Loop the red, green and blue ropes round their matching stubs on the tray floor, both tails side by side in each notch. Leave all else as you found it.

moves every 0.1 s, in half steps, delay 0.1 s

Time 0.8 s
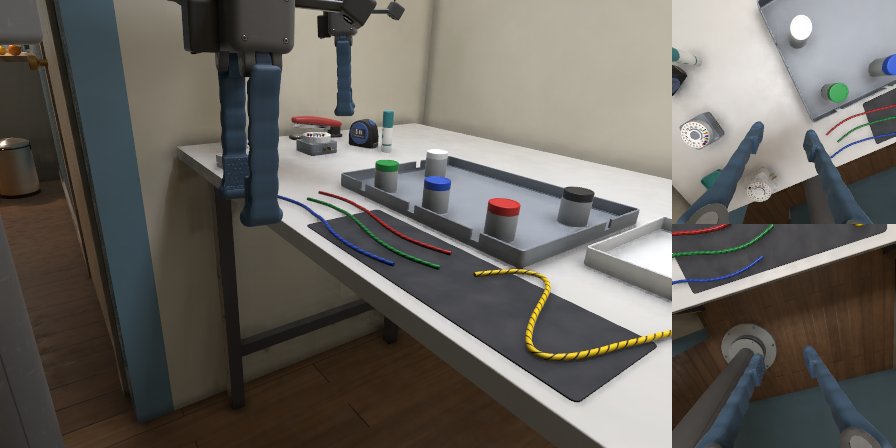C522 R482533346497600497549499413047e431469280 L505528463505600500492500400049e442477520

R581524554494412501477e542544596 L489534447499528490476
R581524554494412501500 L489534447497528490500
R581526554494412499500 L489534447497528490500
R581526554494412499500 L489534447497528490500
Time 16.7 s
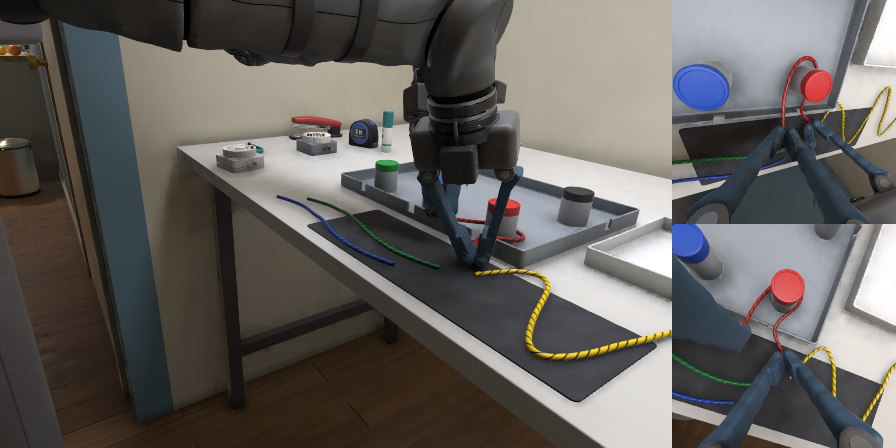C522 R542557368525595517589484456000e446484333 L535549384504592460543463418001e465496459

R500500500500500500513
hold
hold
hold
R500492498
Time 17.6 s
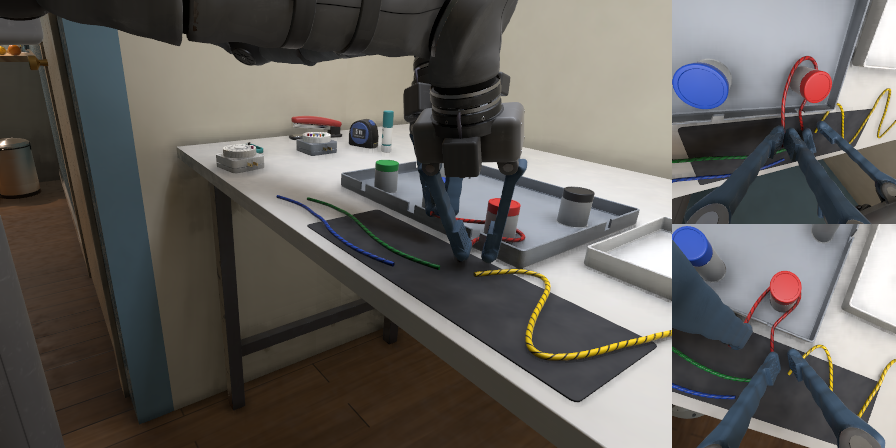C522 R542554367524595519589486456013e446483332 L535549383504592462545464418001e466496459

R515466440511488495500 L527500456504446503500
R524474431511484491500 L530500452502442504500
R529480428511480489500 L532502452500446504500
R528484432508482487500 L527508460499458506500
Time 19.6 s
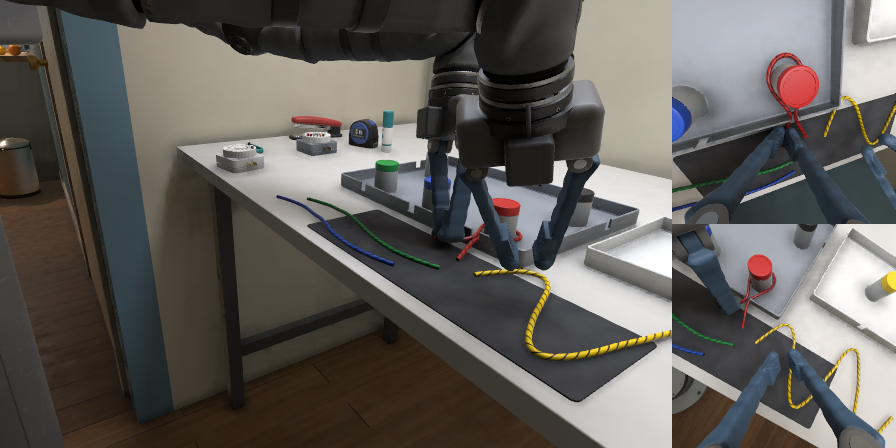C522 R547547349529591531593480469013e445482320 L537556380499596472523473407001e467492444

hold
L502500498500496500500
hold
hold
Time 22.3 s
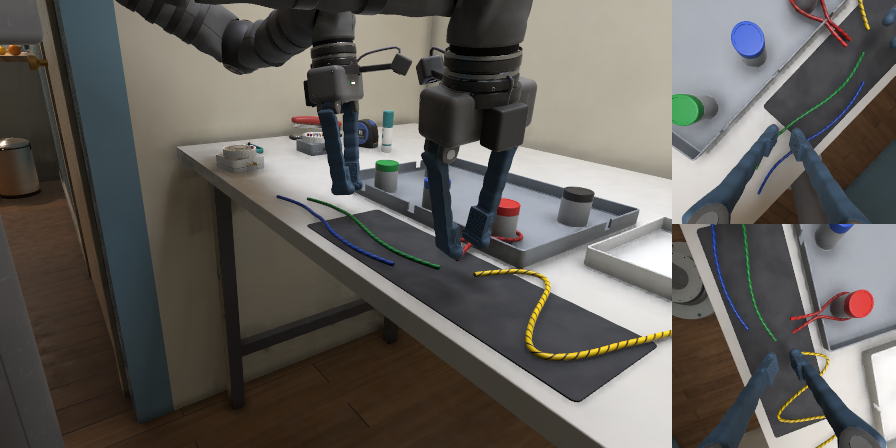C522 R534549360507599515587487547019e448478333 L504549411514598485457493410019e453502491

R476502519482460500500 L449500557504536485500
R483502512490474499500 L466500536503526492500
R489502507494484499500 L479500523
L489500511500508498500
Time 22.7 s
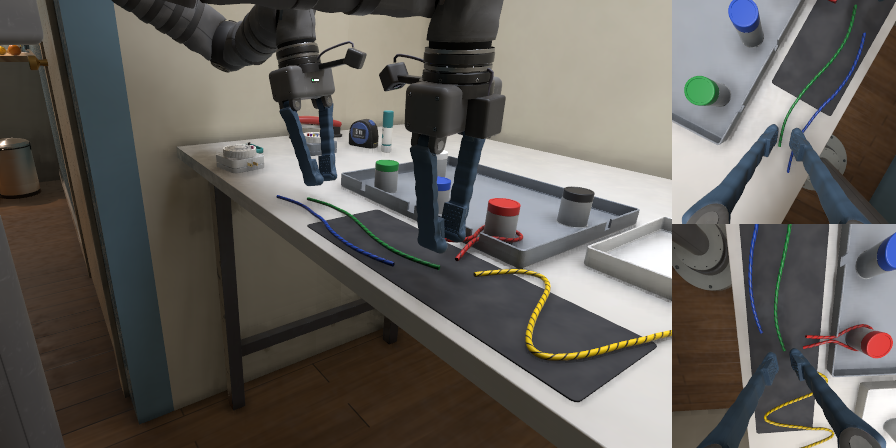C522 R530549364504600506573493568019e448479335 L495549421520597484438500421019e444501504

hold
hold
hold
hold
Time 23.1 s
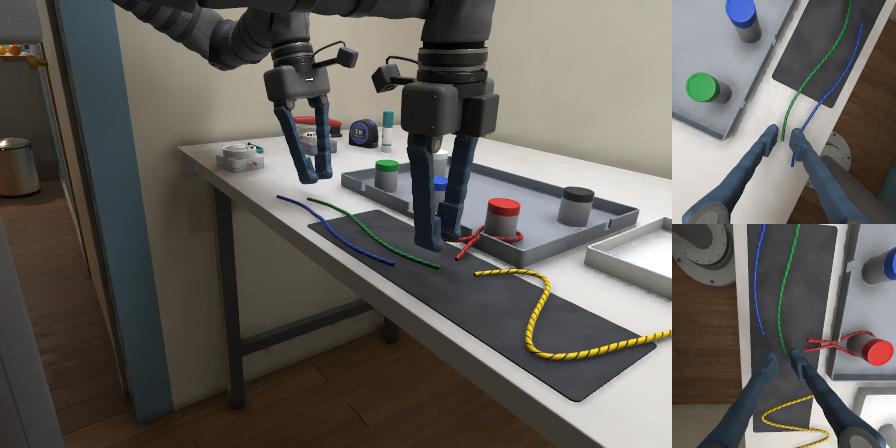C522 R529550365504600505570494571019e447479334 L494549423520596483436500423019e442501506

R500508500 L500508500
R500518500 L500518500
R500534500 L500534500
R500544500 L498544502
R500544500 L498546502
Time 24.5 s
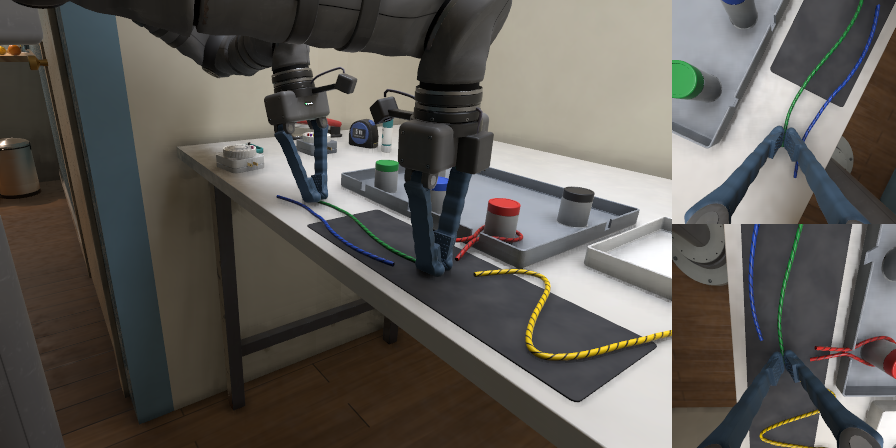C522 R529558364504600505570494571001e447481339 L494558423520597483436500423001e440505506

R499454504498512502500 L500454504498498500500
R497442508499526504500 L503440508498494500500
R494436519499550508500 L504436516494488501500
R491440527499570510500 L507436521492484499500
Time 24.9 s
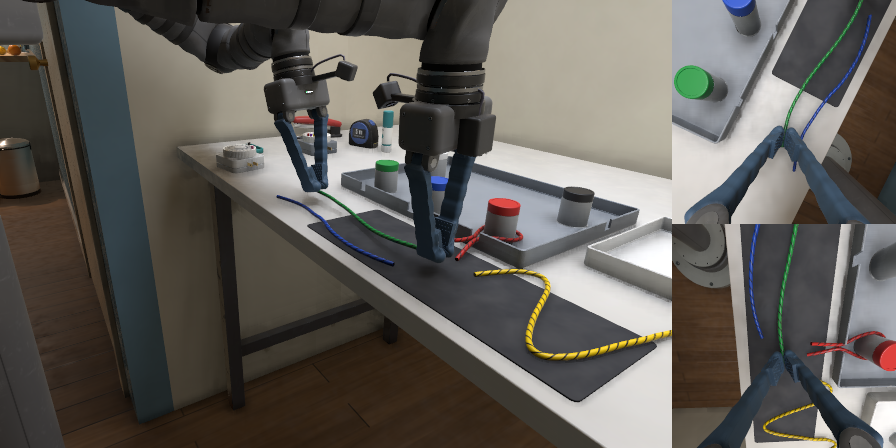C522 R529553365503600504574495567001e447480337 L494553423520596483436500423001e441502507

R488446536501584512500 L507442527490480499500
R487450542504590514500 L508446529488478499500e484474532
R484452546506592515500 L508448529486474498500
R481450557510594515500 L508450531486468498500
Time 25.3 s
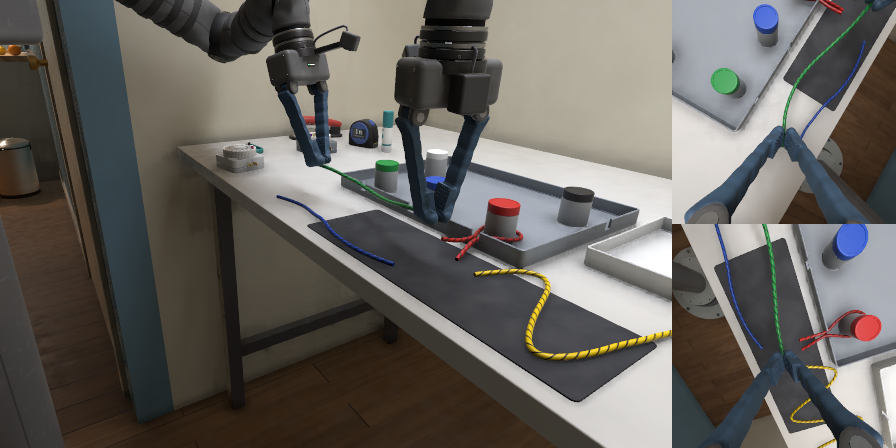C522 R527544370500600505595499533001e448474341 L495543427522595480444496417001e441497512

R475446574512594519500 L515446536483456494500
R469442592515592522500 L519442538481442492500
R462442614517590522500e501482522 L525442541481430490500
R458446630519588522500 L529446543480422488500
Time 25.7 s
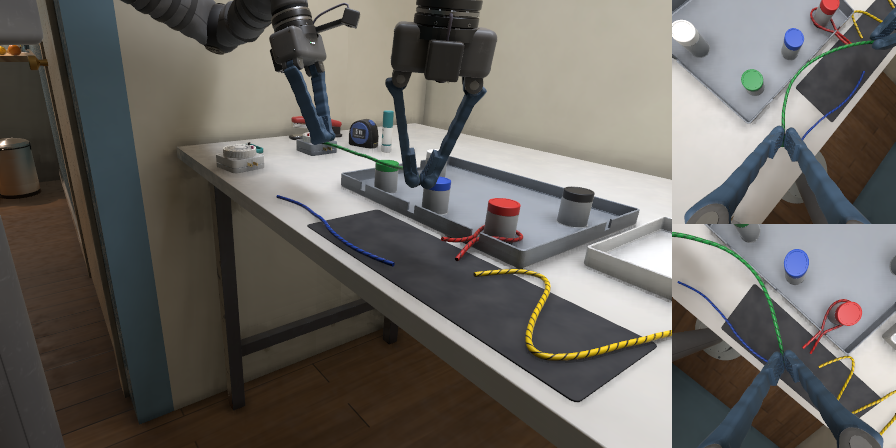C522 R525536380495599513598507483000e449470345 L497535432529593477463489408001e437492517

R452462637520586516500 L531460539481422490500
R451476639521586509500 L531474537483424492500
R452490633519582504500 L528488535483434494500
R455498622518576502500 L526498529485442496500
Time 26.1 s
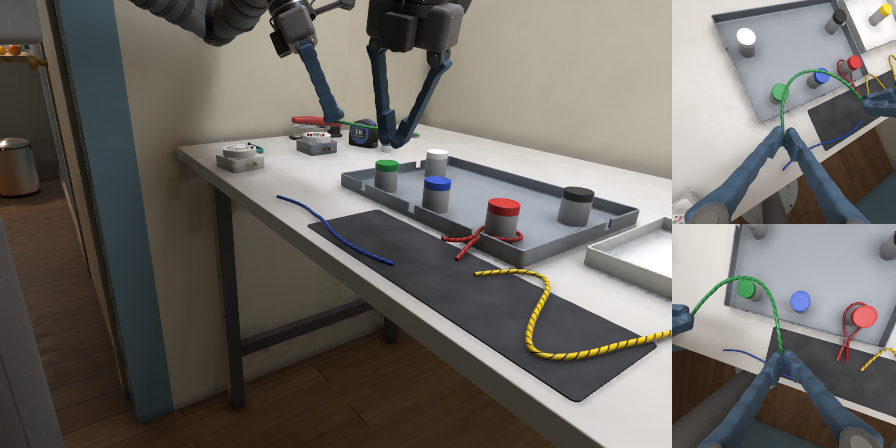C522 R519529401496597525579518442000e448473345 L501528438542589483502480402001e435489521

R462504603514562500500 L523504523488456497500
R470506582512548499500 L518508516490466499500
R481506555508532499500 L511508511492478499500
R488504534 L507506507
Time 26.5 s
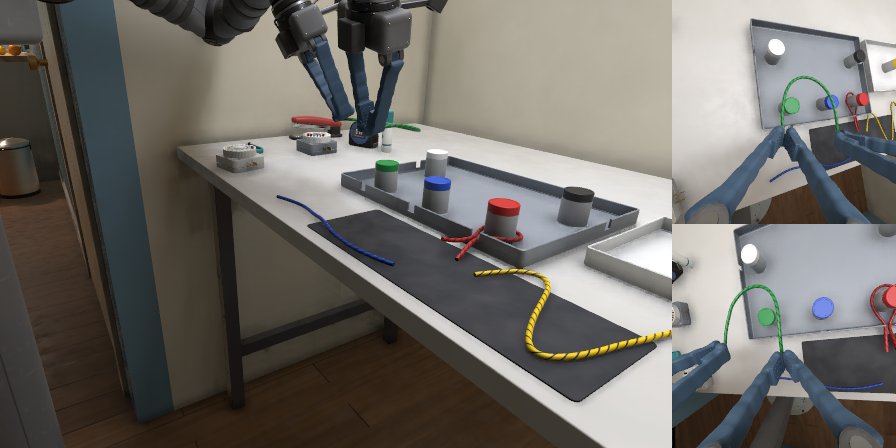C522 R513529418507595532554523419000e447481343 L505528442547587488528473408001e435489521

R494504517502510500500
L502500502500498500500
hold
R500500500
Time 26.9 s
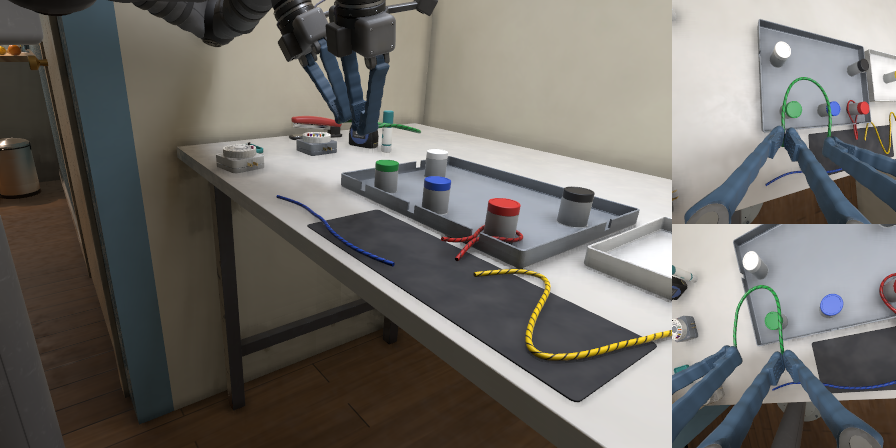C522 R512530422510594533547525415000e446482344 L506529443548587489533471410001e435489521

hold
hold
R498518500 L498518496495504509500
R494538501498504502500 L493538493493508521500
R488568503497508506500 L487566490486516536500e501518490
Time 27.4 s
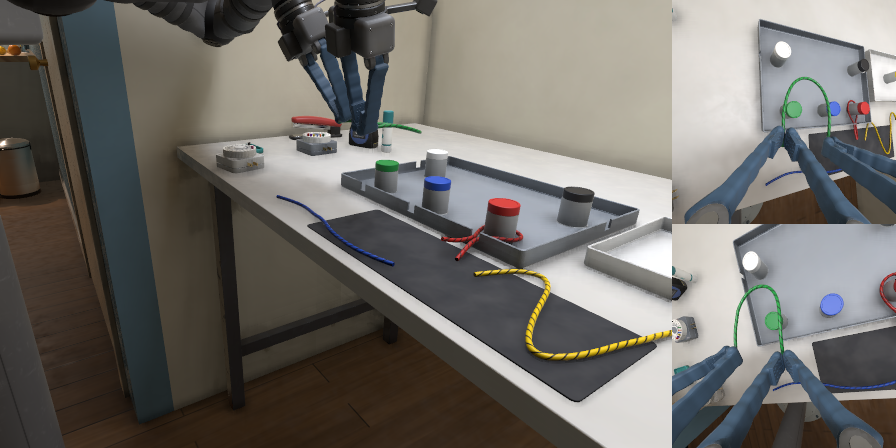C522 R512530423510594533547525415000e446482344 L506529443547588489533471410001e435489521

R483588508495514511500 L482582488482522549500
R476592515496520513500 L479584491480528551500
R468584520494526515500 L477574493482530551500
R459568529492534517500 L474558501485530544500
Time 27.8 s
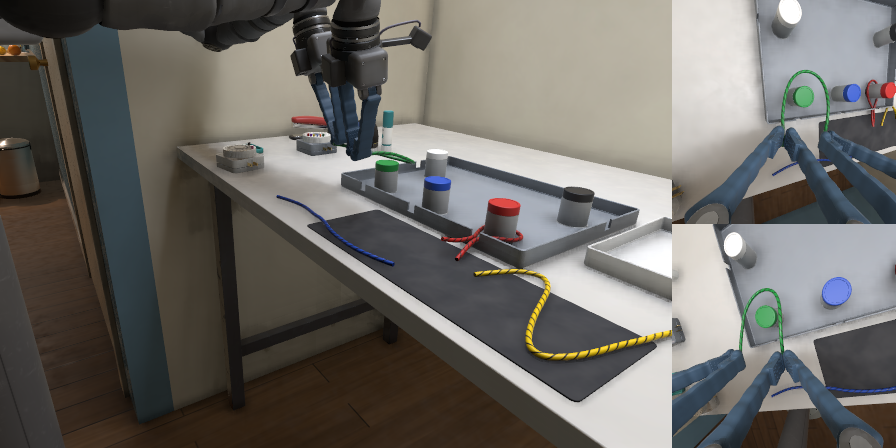C522 R509542424507595530540525412000e444487347 L504540441525595479530471409001e435492519

R456552538492538519500 L475544507486530536500
R462544535492530517500 L481530508487524528500
R473538527 L487518508489516522500
R485534512494500503500 L494510501490508517500
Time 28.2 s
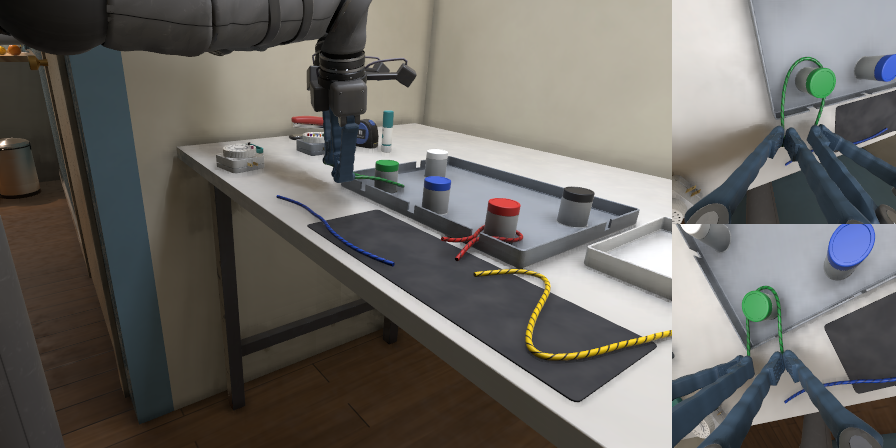C522 R503551429503597526521525405000e442490353 L500548442500595470522471407001e437494516

R496530497496484497500 L497506494492500513500
R502520486495468491500 L502502486495494509500
R509514475494456487500 L506502481497490504500
R514506470494446485500 L509500479498486502500
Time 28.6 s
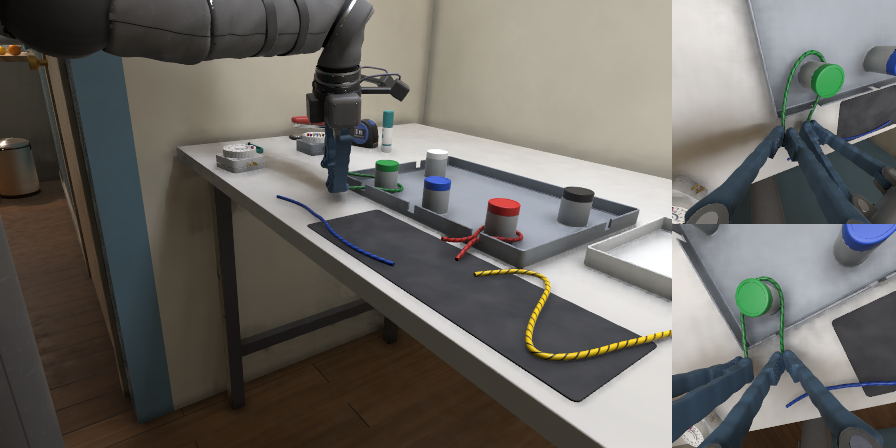C522 R502556430502597523525522406000e441491356 L499550442491593465522468408001e439495515

R518502470496440484500e507494479 L509500477500484500500
R522500469498436484500 L509498477500482500500
R525500471498434486500 L509498479502480498500
R525500473501432488500 L510498481502478498500
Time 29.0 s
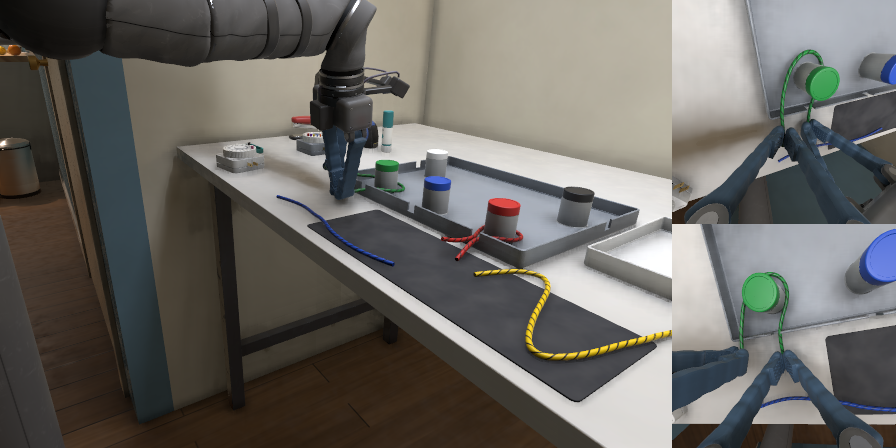C522 R504557425503598522554516417000e441490353 L501550438493593464530468410001e440495513

R525500475501432490500 L510500483504478498500
R524498479501440492500 L508500487504480498500
R520500483499450494500 L507500489503484496500
R515500488500464496500 L503500496504488498500
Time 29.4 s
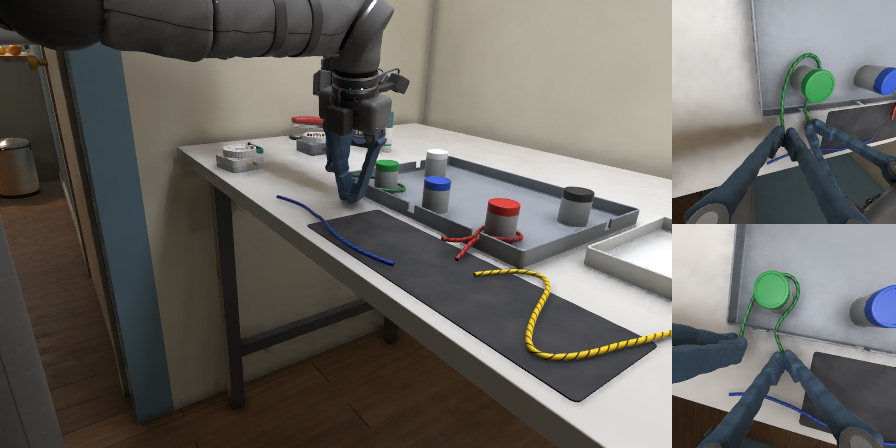C522 R508557421501597523580513442000e442488354 L502549435498594466540469414001e440496513

R509500493500478498500 L502500498
R505500495500488500500
hold
hold
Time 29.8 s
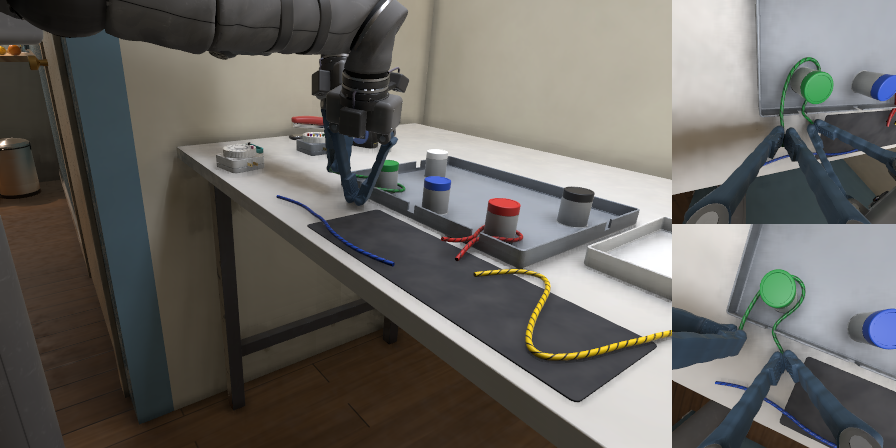C522 R510557419499597523589511456000e442486356 L503549435501594467544470415001e441495513

hold
hold
R502500500500500500513
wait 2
R500500500
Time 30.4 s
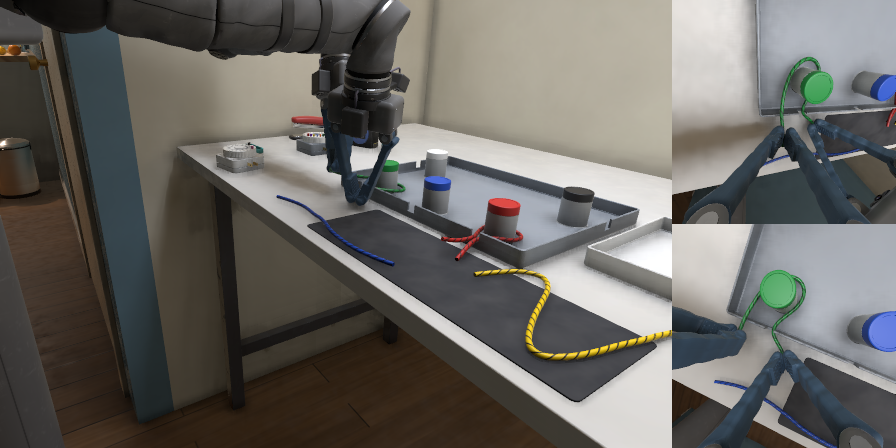C522 R510557419498597523589512457000e442485357 L503549435501594467544470415001e441495512

hold
hold
R500498498
R498488496502502502500 L500500498500498500500
R497476492504502503500 L501500496502496500500
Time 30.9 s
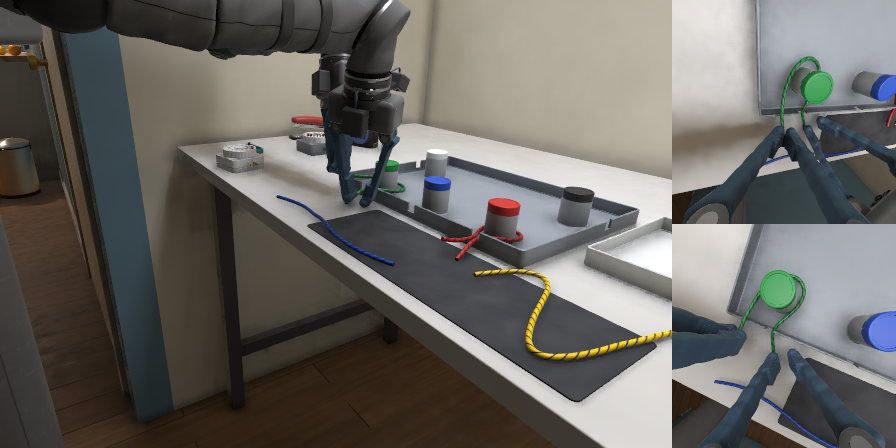C522 R510557419498597523589512456013e442485357 L503549435501594467544470415001e441495513

R498464480509502505500 L506500487502486500500
R500458466511500507500 L513498476502476502500
R508462449513494504500 L524498465500458502500e515514476
R516468436512488503500 L531498454500446502500
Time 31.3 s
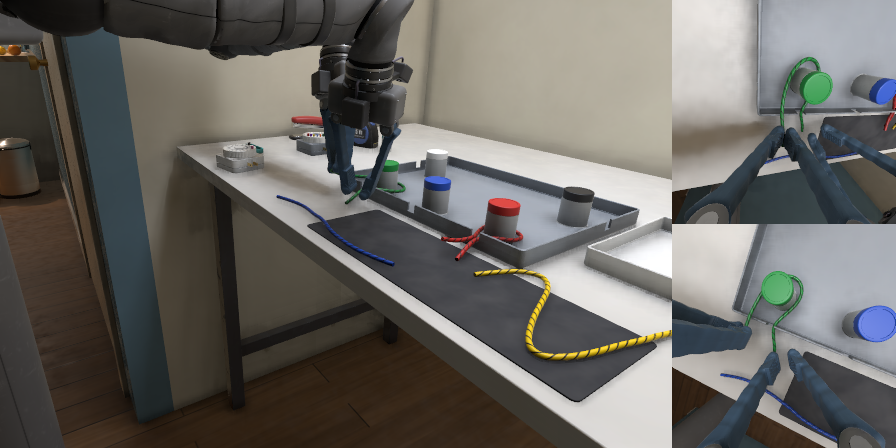C522 R510552417497597526589515456013e444486352 L503549433503595468549471418001e441496512

R523476429512484503500 L532502452500442502500
R527482426510484503500 L529504454498448502500
R526488436506486503500 L522514463497464504500
R520492451505488505500 L513522476493482507500
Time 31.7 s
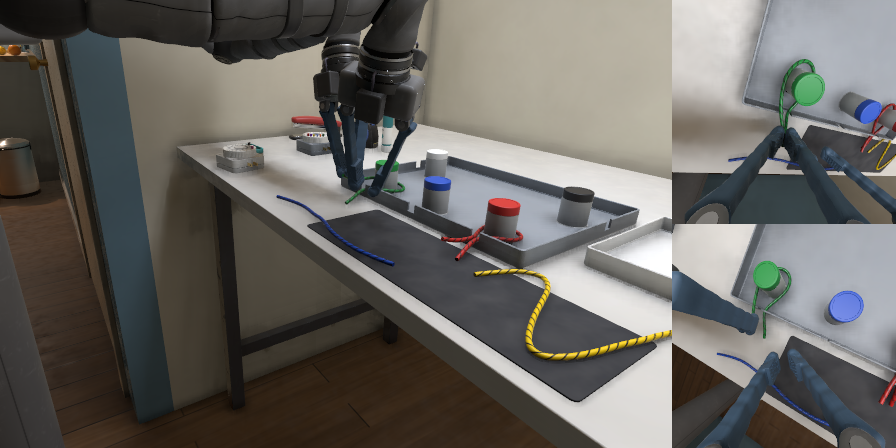C522 R512548406494595532591519463013e445486343 L508549426510595470570472435001e445498506

R512496470503492506500 L501526494493508509500
R506496485501496506500 L491524507493528509500
L484518518495548505500
R500500500500500504500 L479512525498560502500
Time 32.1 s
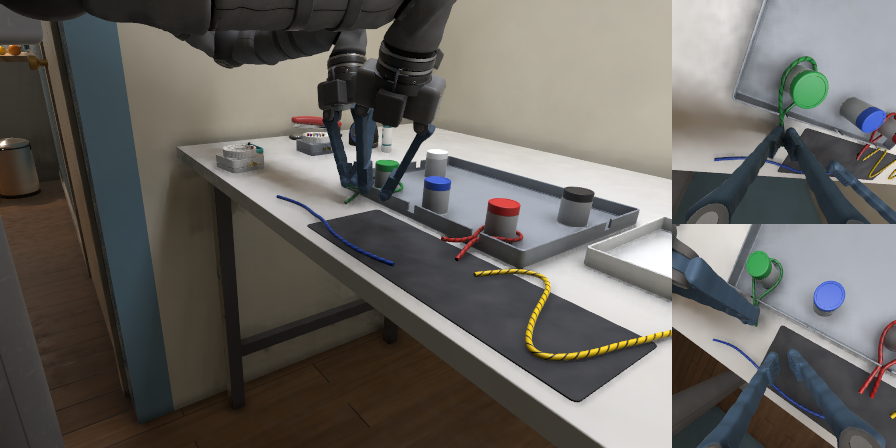C522 R515547400489594534592522469013e446483343 L509553424507594467573473437001e446500504

L479508529502568498500
R500500500500500502500 L481506528505570495500
L484506530505572491500
L484508530505570489500e501504496
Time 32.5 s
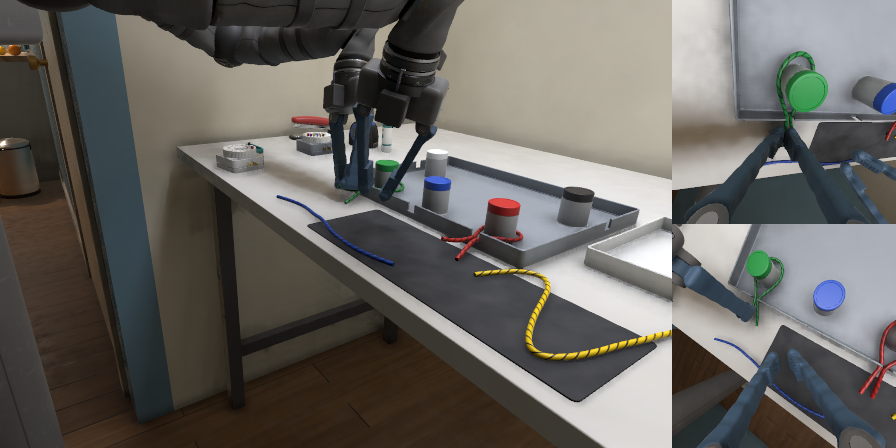C522 R515547400488593534592524469013e446482345 L506555428496594467548473417001e446499504

L489508524506554487500
L494508515506532485500
L500506502504504485500
L505506495503484490500
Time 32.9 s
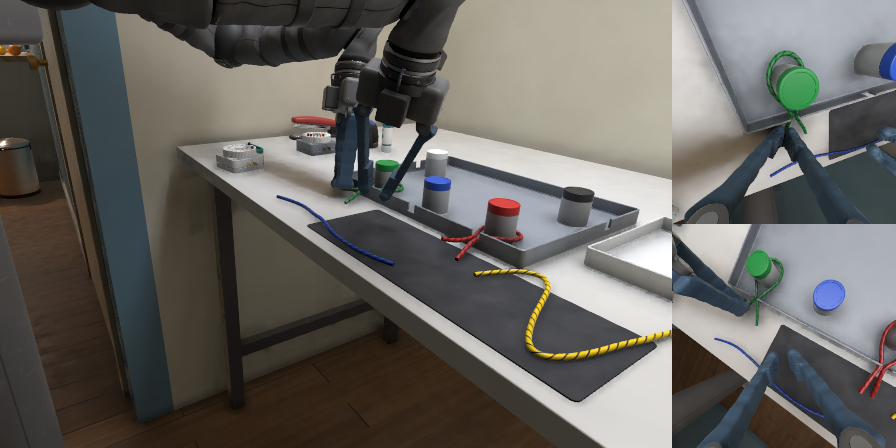C522 R515547400487593534592524469013e446481345 L504556432493596472518473405001e445500504

L507504491501478492500
L507502493501482496500
hold
hold
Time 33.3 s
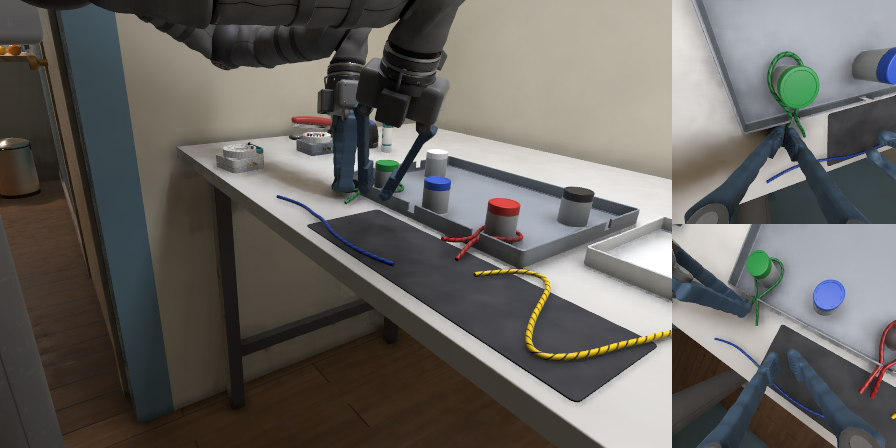C522 R515547400487593534592524469013e446481345 L505556431500596472524473407001e444501505

hold
hold
L500500500500500500512
hold
hold
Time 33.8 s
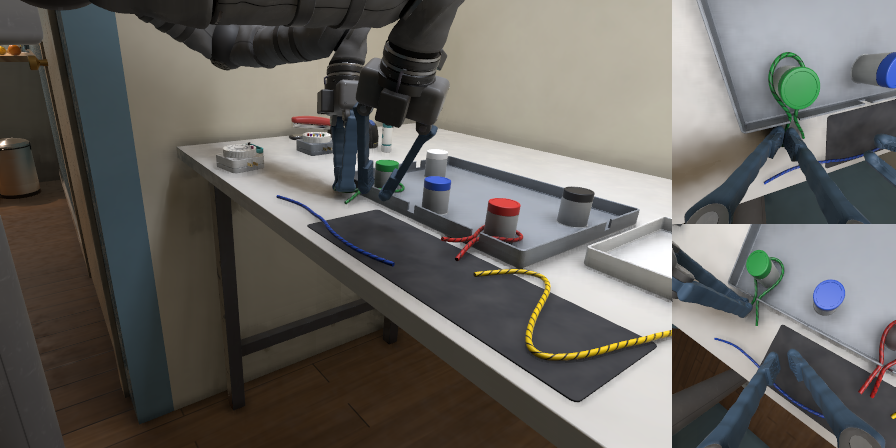C522 R515547400487593534592524469013e446481345 L505556431501596473526474407001e444501505

hold
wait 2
L500498500
L496486499
R500500500500500502506 L492474497500500500506
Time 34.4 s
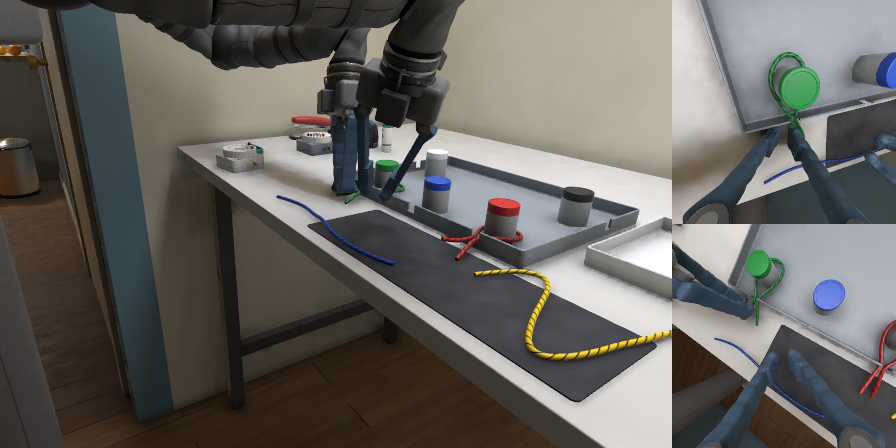C522 R515547400487593534592524469013e446481345 L505556431500596473526474407013e444501505

R500500498500498500500 L483466496
R500500496500494500500 L475468495502504498500
R500502486500484496500 L467474492506512497500
R499502474497472494500 L461484491509524493500
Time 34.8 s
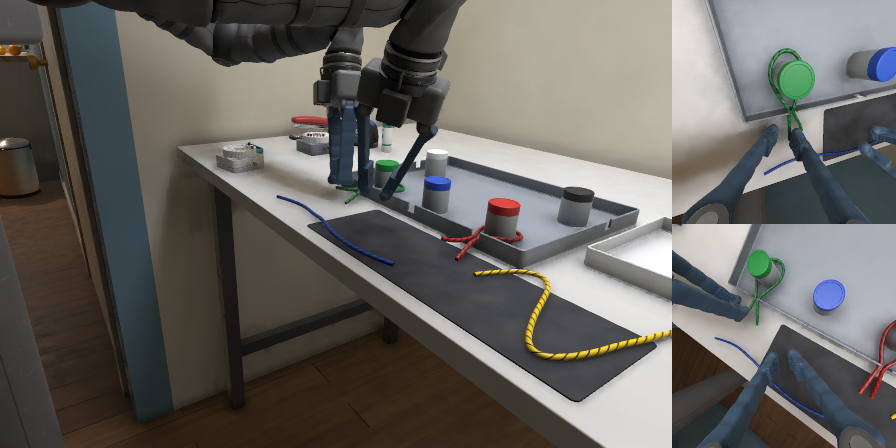C522 R515547400487593534592524470015e446481346 L503552430501596473526474407019e444499507

R499504458497454490500 L454490489513540490500
R499504444496440486500 L450494488516552484500
R499506430498426484500 L448496486518564480500
R500506419500416482500 L448498486519570475500e492512499
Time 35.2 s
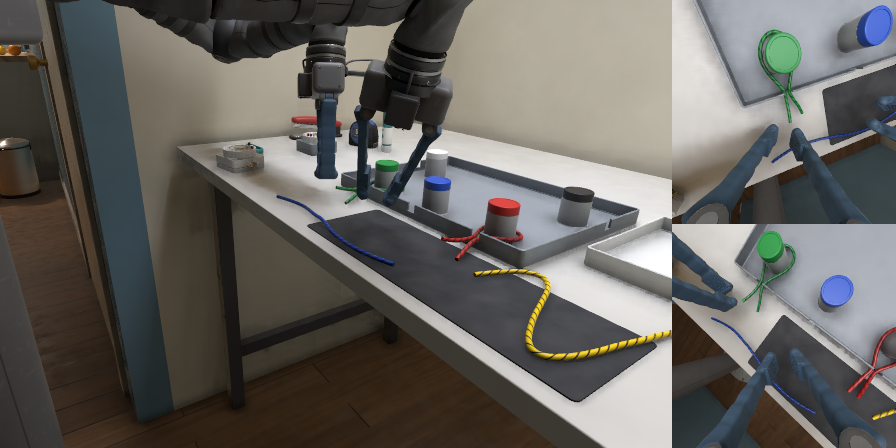C522 R514547394485594530597520489019e447480345 L496550429502598478508478403019e444497508

R502506415504410481500 L450498486517574474500
R500506415506408481500 L450500484515574472500
R500506421506414483500 L454498486511570472500
R499506428506420485500 L458500487509564473500
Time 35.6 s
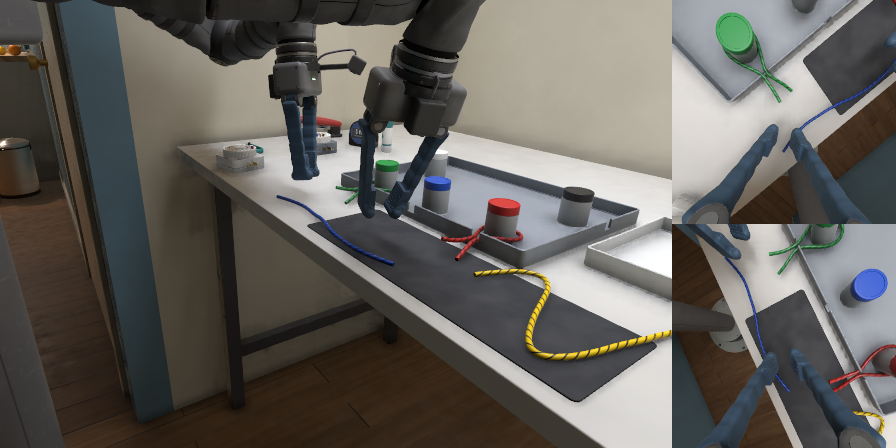C522 R514548382482596523594509534019e447481340 L488549427509598485468489406019e442499508

R501504439506434487500 L466498488505554477500
R500504454507448491500 L472500489502542482500
R500502468503466494500 L483500494501528488500
R500502482502480498500e503496488 L490500497
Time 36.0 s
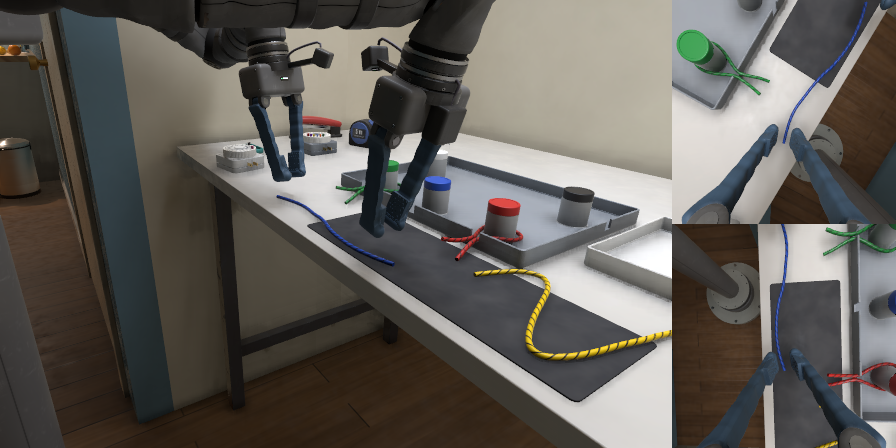C522 R514549372482596519574501567019e446483334 L482549425518597484439498420019e438501511

L496500499500508498500
R501500496500496500500 L498500498
hold
hold
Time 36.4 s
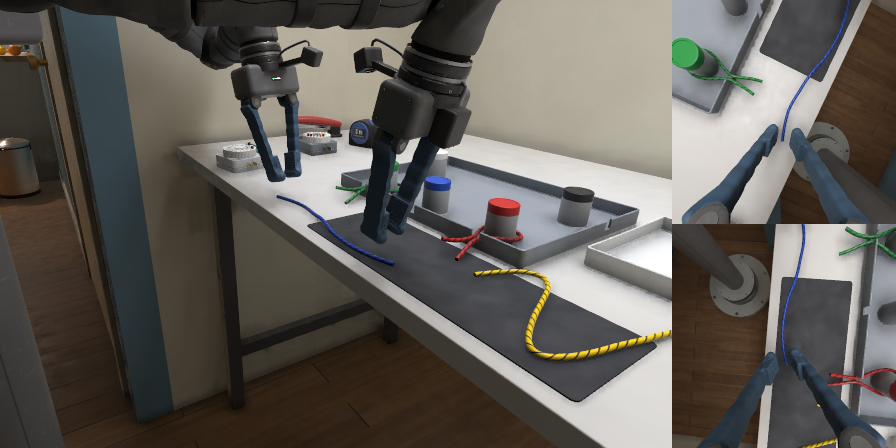C522 R514549369481597518568500573019e446482333 L481549425520597483434500425019e437501512

hold
R500508500 L500508500
R500518498 L500518500
R500534498 L498534502
R500544498 L498544502
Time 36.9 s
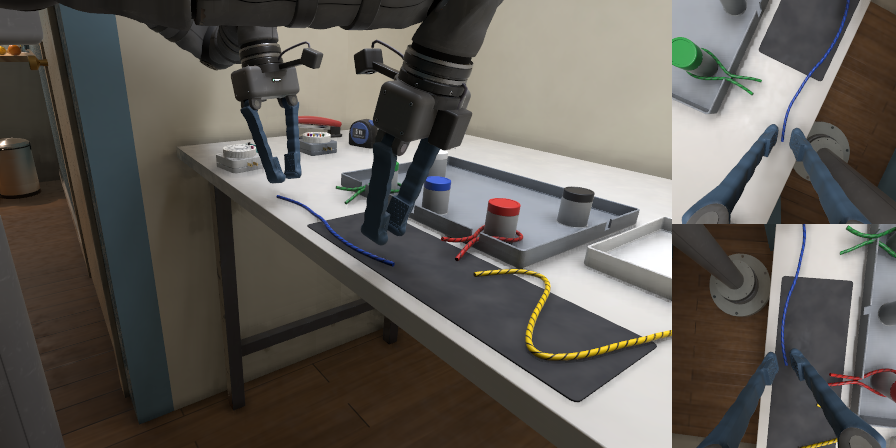C522 R514550369481597518568500573019e446482333 L481550425519597483434500425019e437501512

R500544500 L498544500
R500538500502500498481 L500538500500500498481e481524496
L500524500
R502514498
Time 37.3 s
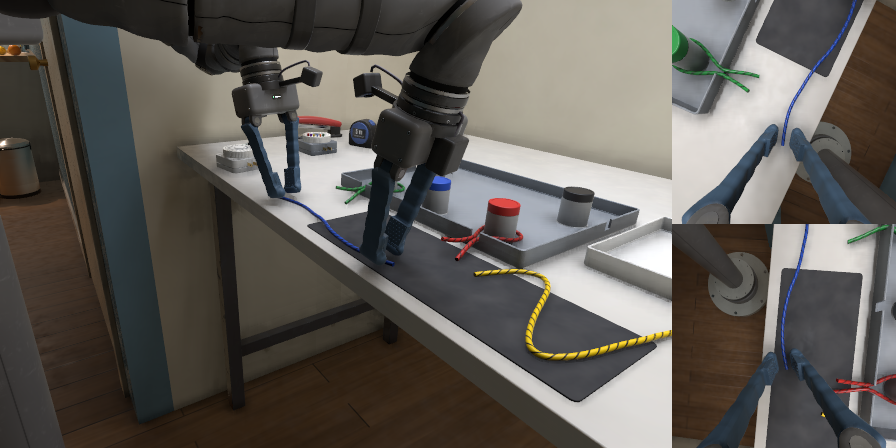C522 R514556369481596518568500573019e446483336 L481557425519597483434500425019e434504512

R502506500500500500500
hold
hold
R500498500 L500500500
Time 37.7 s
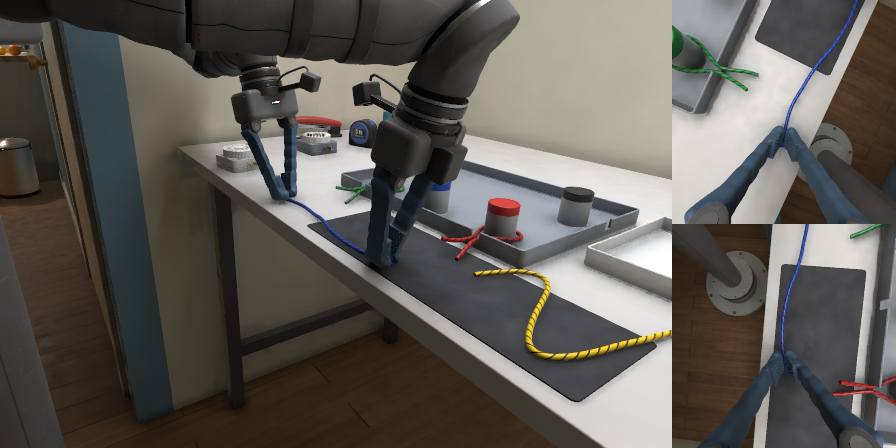C522 R514558369481596519568499573002e446484336 L481558425520596483434500425001e433506511

R500488500 L500490500
R500476500 L500476500
R502458502500508502500 L502458502500498500500
R504448503500520502500 L506446503498496500500
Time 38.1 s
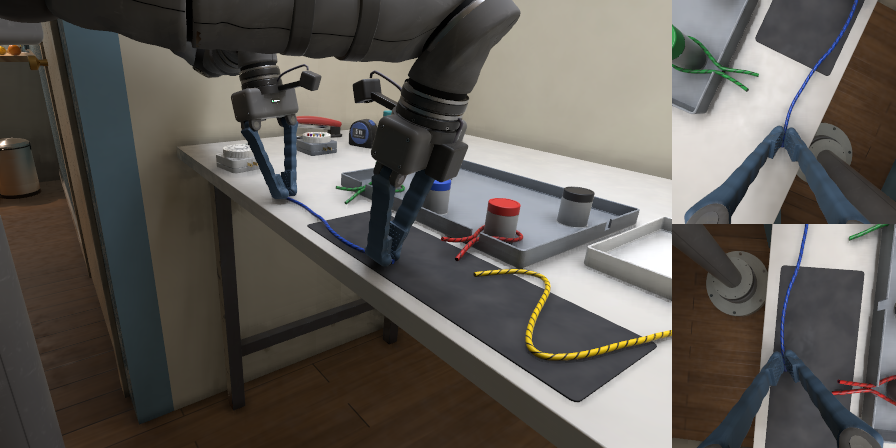C522 R514557369482597519568499573002e446484335 L481557425520596483434500425001e433505512

R509442507501540506500 L515442504496490500500
R513444510499558508500 L519442506494486501500
R518448512501572510500 L525446505492482501500
R520454516501580512500 L529452507490480499500
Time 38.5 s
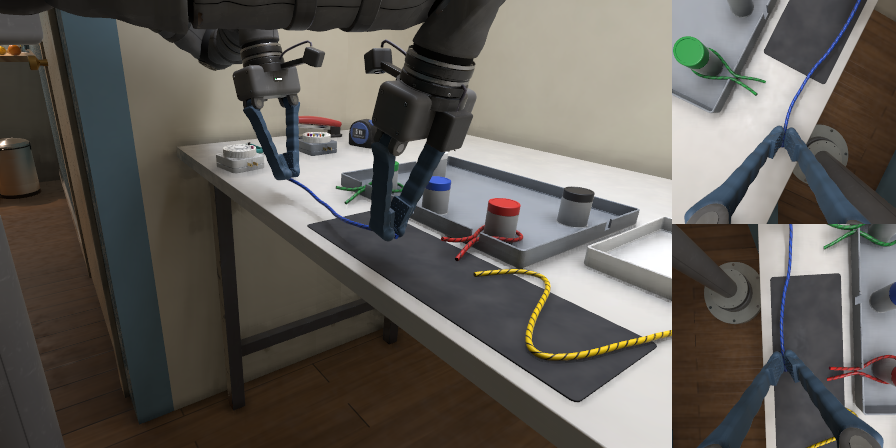C522 R515548370483596522579500561002e446483332 L482549425521596482437499422001e436501513

R521456520503584512500 L531456504488476499500
R523458519505584511500 L535458504488474497500
R523456525508584513500 L538456499488470497500
R522454530510582513500e500494470 L544452497487464496500
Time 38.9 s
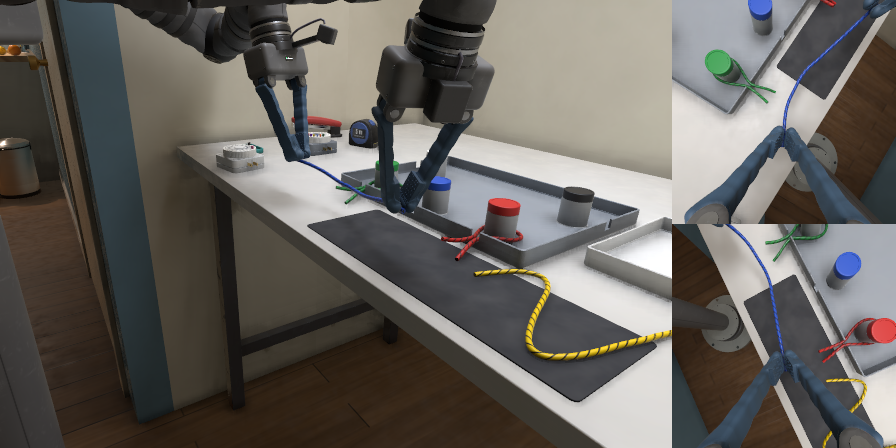C522 R519541372489595529598505521001e446482328 L487541426523595479447494416001e438497514

R525450537514580514500 L555448491485454494500
R526448545516578514500 L565446488483444492500e527498476
R527450553518578514500 L577450487483434490500e534504466
R528454561520578512500 L583456486482428488500
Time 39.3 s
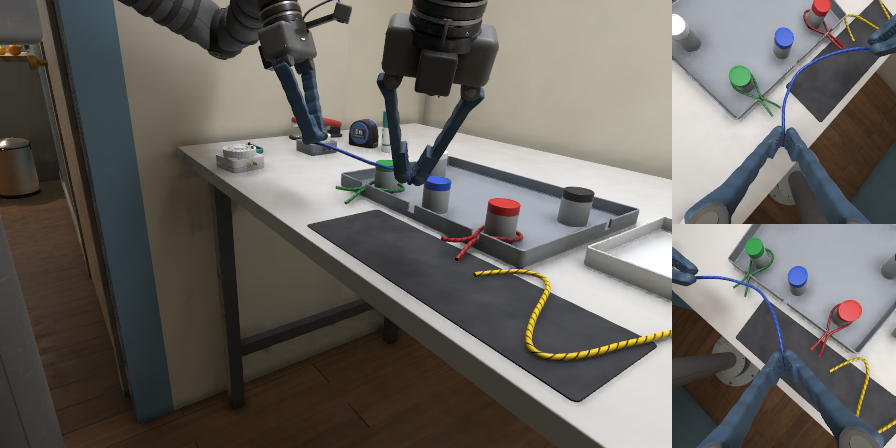C522 R522534378497592538597512479001e446481324 L495534425530593478467489406001e441496512

R526464565517578508500 L589466483482428488500
R524478566513578504500 L589478483483432490500
R520490566508576503500 L586490481483438494500
R518500564504572501500 L582498480483446496500
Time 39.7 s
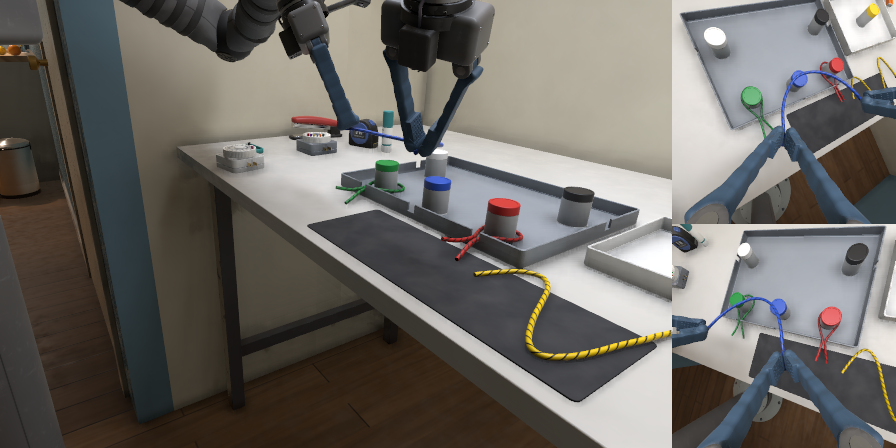C522 R527528387510589544579520442001e446482323 L508528422542589483503480402001e447497505

R515504555504560501500 L570506479483456496500
R512506545502548502500 L556508481486466498500
R508506531502532502500 L537506487490478497500
R504504520500520500500 L521504491
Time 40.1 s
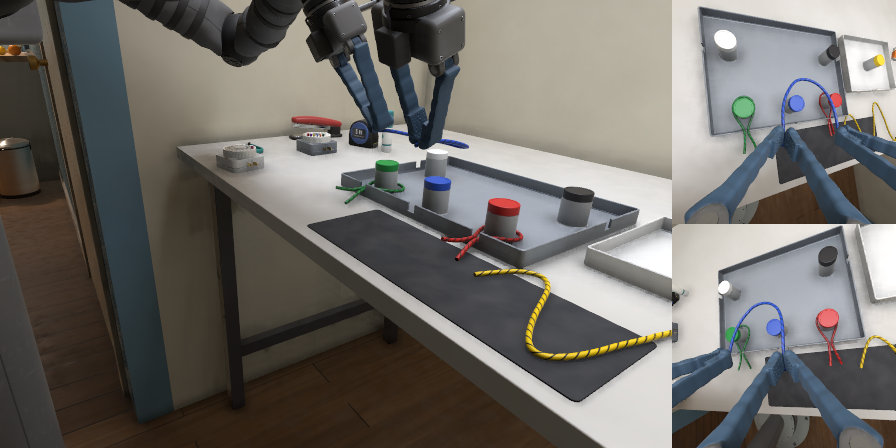C522 R530528396524588540554522419001e445484324 L519528419547587487528471408001e452499497

L510502497498494498500
hold
hold
L502500500
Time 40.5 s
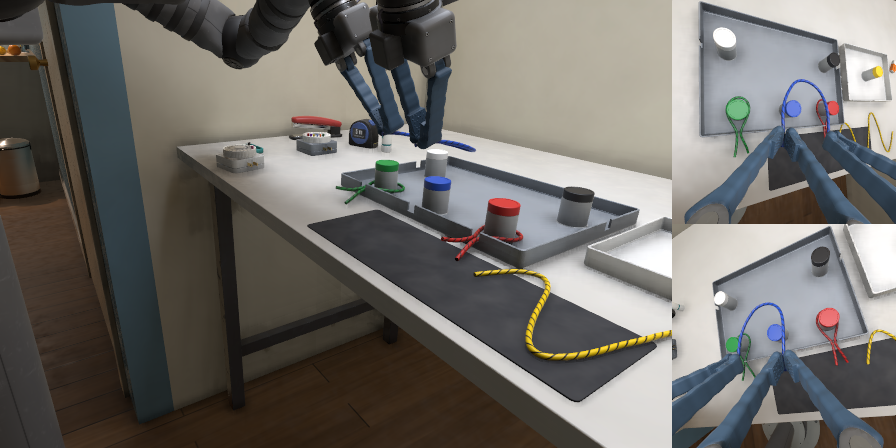C522 R530528398527589538547522415001e445484326 L522528418548587488533469411001e452499495

hold
hold
R498520500497500508500 L498518496495504509500
R494542501492502517500 L493540493490510519500
R489570505485506528500 L487570490486518534500
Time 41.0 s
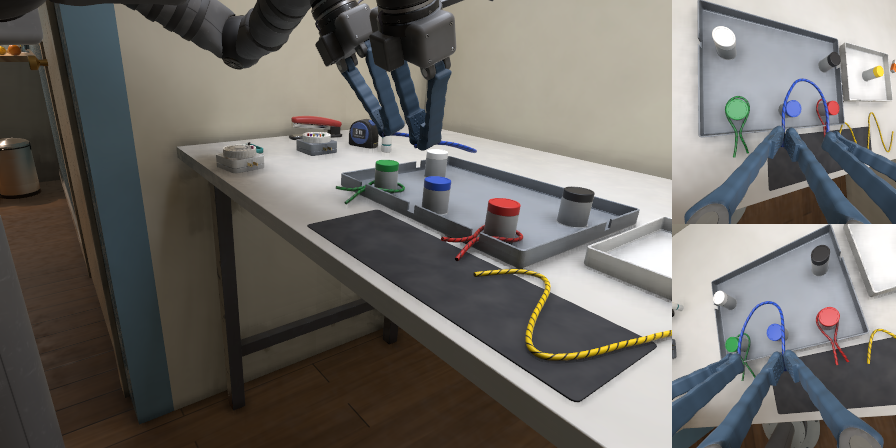C522 R530530398525589537546523414001e446484326 L522530417547588487533469411001e452500494

R481588508480510535500 L480586488481524545500e493520489
R471590514480518537500 L477586491480530549500
R464582521482524534500 L475574495482532547500
R457564527485532528500 L474556501483532540500
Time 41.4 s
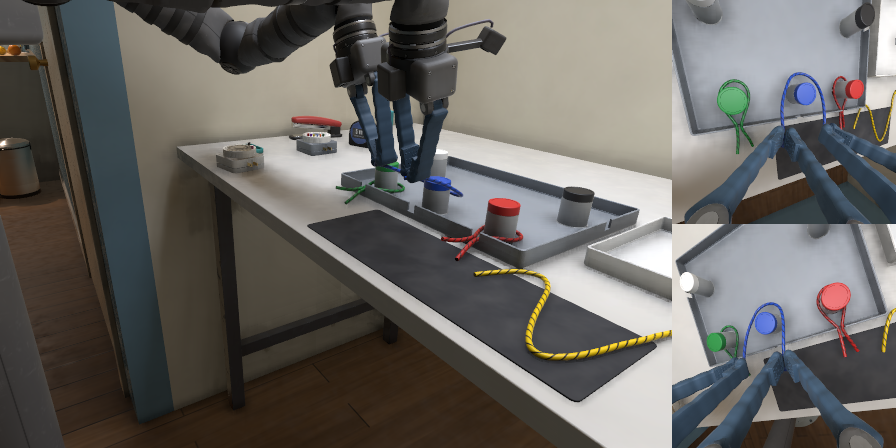C522 R527543400510595529537523410001e447481340 L519542416523594475529469409001e451502493

R456550534489536522500 L477538507484528532500
R465540530492528513500 L481526510485522524500
R477538523493514505500 L487516508486514518500
R489534507492494497500 L494510501485506512500
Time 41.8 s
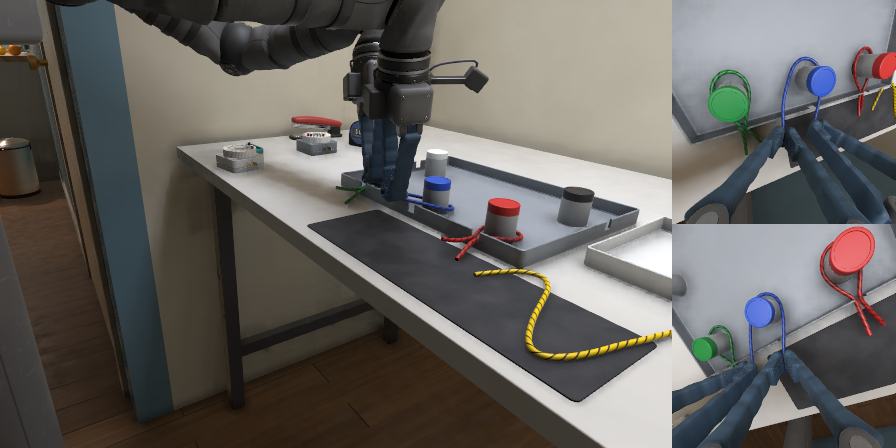C522 R521551405503597522519521404001e446480351 L516549417502594466521466408001e452503492

R497532494491478491500 L501504490485498506500
R504522485488464487500 L506502483486492504500
R509514479488454485500 L507500479492490501500
R513508476488446485500 L509500479496486500500
